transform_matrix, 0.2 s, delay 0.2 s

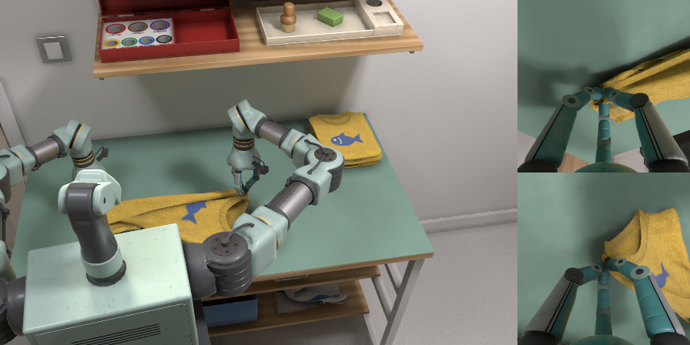R 482 -353 872, -16 5 -99, 10 99 4, 0, tips 0 -4 147, 10 7 147, -6 3 145. L 589 68 821, -9 -5 -99, -8 -99 6, 4, tips 0 8 147, 6 -5 147, -12 -6 144. Base. Camera -563 -117 1993, 69 -19 -70, -25 -97 1
right matrix: -0.982 0.096 -0.160 0.482 0.089 0.995 0.052 -0.353 0.164 0.037 -0.986 0.872; gripper: 0.000; thumb: 0.000 -0.004 0.147; index: 0.010 0.007 0.147; middle: -0.006 0.003 0.145
left matrix: 0.992 -0.084 -0.090 0.589 -0.088 -0.995 -0.048 0.068 -0.085 0.056 -0.995 0.821; gripper: 0.004; thumb: 0.000 0.008 0.147; index: 0.006 -0.005 0.147; middle: -0.012 -0.006 0.144
base: 0.000 0.000 0.000

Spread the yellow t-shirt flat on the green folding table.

right matrix: -0.984 0.096 -0.151 0.497 0.090 0.995 0.048 -0.354 0.154 0.034 -0.987 0.854; gripper: 0.033; thumb: 0.000 0.023 0.128; index: -0.022 -0.013 0.120; middle: 0.021 -0.012 0.122
left matrix: 0.992 -0.092 -0.091 0.590 -0.097 -0.994 -0.047 0.069 -0.086 0.055 -0.995 0.817; gripper: 0.025; thumb: 0.000 -0.017 0.130; index: -0.026 0.015 0.119; middle: 0.014 0.008 0.125
